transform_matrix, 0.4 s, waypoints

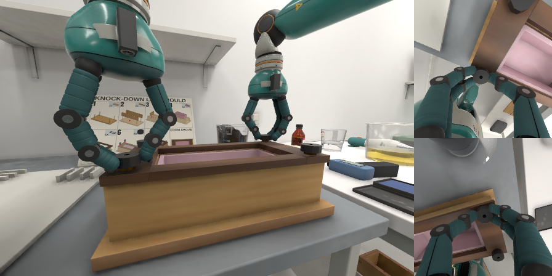R 561 -95 130, 3 -1 -100, 13 -99 2, 20, tips 0 -18 144, 12 18 146, -12 20 146. L 347 123 130, -1 1 -100, 69 -73 -1, 21, tips 0 18 144, 12 -20 146, -12 -20 146. Base. Head 7 9. Camera 196 10 173, 98 11 -15, 12 -99 0
right matrix: 0.991 0.130 0.031 0.561 0.131 -0.991 -0.015 -0.095 0.029 0.018 -0.999 0.130; gripper: 0.020; thumb: 0.000 -0.018 0.144; index: 0.012 0.018 0.146; middle: -0.012 0.020 0.146
left matrix: 0.727 0.686 -0.010 0.347 0.687 -0.727 0.008 0.123 -0.002 -0.013 -1.000 0.130; gripper: 0.021; thumb: 0.000 0.018 0.144; index: 0.012 -0.020 0.146; middle: -0.012 -0.020 0.146
base: 0.000 0.000 0.000
head: 0.116 0.150

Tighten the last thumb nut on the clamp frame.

right matrix: 0.682 -0.731 0.020 0.561 -0.730 -0.683 -0.028 -0.095 0.034 0.004 -0.999 0.130; gripper: 0.005; thumb: 0.000 -0.011 0.142; index: 0.012 0.013 0.144; middle: -0.012 0.011 0.143
left matrix: 0.982 -0.188 -0.012 0.346 -0.188 -0.982 0.007 0.123 -0.013 -0.004 -1.000 0.130; gripper: 0.006; thumb: 0.000 0.009 0.141; index: 0.012 -0.010 0.143; middle: -0.012 -0.010 0.143
head: 0.114 0.150
